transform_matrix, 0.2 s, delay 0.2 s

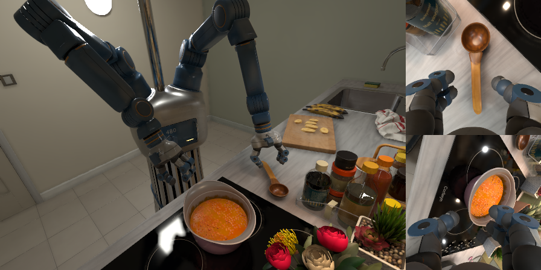R 500 -140 159, 45 26 -86, 64 58 51, 43, tips 0 -33 115, 15 32 117, -15 32 117. L 521 215 85, 34 3 -94, -42 -89 -18, 55, tips 0 40 115, 15 -38 117, -15 -38 117. Camera 974 -283 547, -79 40 -47, 48 87 -8
right matrix: -0.628 0.638 0.447 0.500 0.773 0.578 0.261 -0.140 -0.091 0.509 -0.856 0.159; gripper: 0.043; thumb: 0.000 -0.033 0.115; index: 0.015 0.032 0.117; middle: -0.015 0.032 0.117
left matrix: 0.840 -0.424 0.338 0.521 -0.459 -0.888 0.027 0.215 0.289 -0.178 -0.941 0.085; gripper: 0.055; thumb: 0.000 0.040 0.115; index: 0.015 -0.038 0.117; middle: -0.015 -0.038 0.117

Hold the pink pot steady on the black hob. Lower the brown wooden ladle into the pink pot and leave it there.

right matrix: -0.627 0.638 0.447 0.512 0.774 0.577 0.261 -0.134 -0.091 0.509 -0.856 0.124; gripper: 0.031; thumb: 0.000 -0.027 0.115; index: 0.015 0.026 0.117; middle: -0.015 0.026 0.117
left matrix: 0.878 -0.449 0.163 0.530 -0.458 -0.889 0.017 0.216 0.137 -0.089 -0.987 0.059; gripper: 0.041; thumb: 0.000 0.032 0.115; index: 0.015 -0.031 0.117; middle: -0.015 -0.031 0.117
